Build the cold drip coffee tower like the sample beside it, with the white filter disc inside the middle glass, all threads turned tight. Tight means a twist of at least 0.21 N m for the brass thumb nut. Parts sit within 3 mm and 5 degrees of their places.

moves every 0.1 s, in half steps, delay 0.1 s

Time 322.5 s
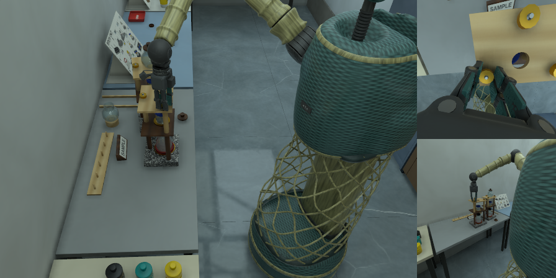C544 R459723530500600499552501585027e506608625

R504500499503594499512e515460463
R505500498503554499500
R503498499501516498500
R500498500
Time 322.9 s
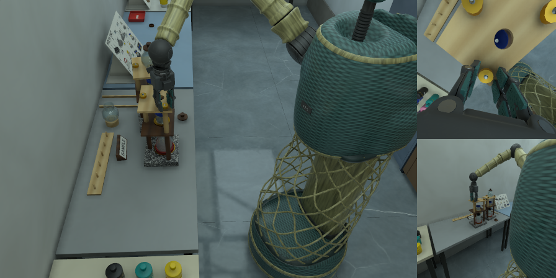C544 R459723530501600500589500546039e508603621

R500500500500500500500
hold
hold
hold
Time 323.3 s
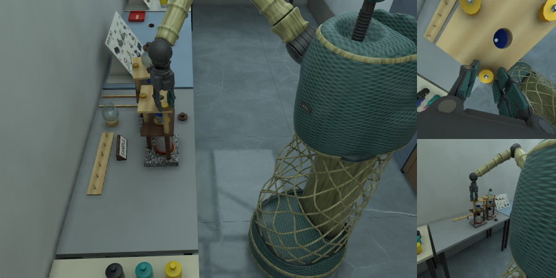C544 R459723530501600499589500546039e508603620

hold
R500500500500454500500
R502500501500410500500e484540535
R502500501500394500500
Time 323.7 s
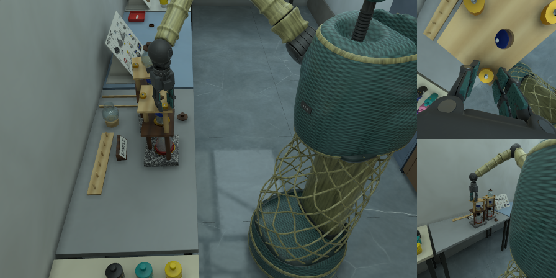C544 R459723530501600500576500565039e506607624

R499500502498392499500e485546537
R501500498497390501500e486548535
R501500498499392502500e488544530
R503498499500392500500
